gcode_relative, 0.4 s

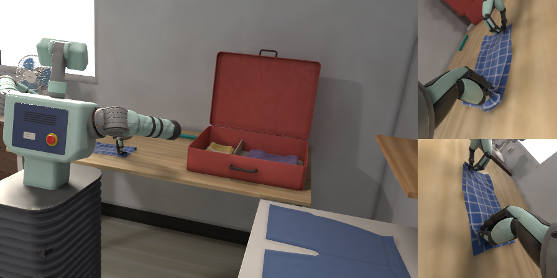R 525 -42 20, 0 0 -100, 70 71 0, 0, tips 14 37 102, 18 48 105, 3 48 104. L 524 179 21, 1 0 -100, -71 71 0, 0, tips 11 -40 102, 18 -46 105, 4 -44 103. Base. Camera -1209 -915 748, 93 22 -31, 25 -96 8

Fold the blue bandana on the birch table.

T1 G91 G1 X-1.4 Y-1.1 Z0.5
T1 M100 (thumb) -1.3 -12.1 7.4
T1 M100 (index) 0.3 8.6 4.9
T1 M100 (middle) -0.4 3.5 2.5
T2 G91 G1 X-0.4 Y0.6 Z-0.6 A0.0 B0.0 C0.0 S0.1
T2 M100 (thumb) -1.5 12.8 7.7
T2 M100 (index) 0.5 -8.4 4.8
T2 M100 (middle) 0.0 -5.0 2.7
